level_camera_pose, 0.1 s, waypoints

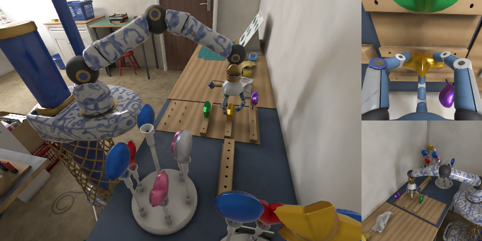R 194 515 685, 0 100 0, 69 -1 72, 54, tips 0 -35 147, 29 17 147, -31 18 147. Base. Camera 600, -4 64 77, 100 7 0
R549629421500600500569499572054t500500500i500500500m500500500 B500500500

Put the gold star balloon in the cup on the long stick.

R548634421501600501570498572045t500505500i495497500m504498500
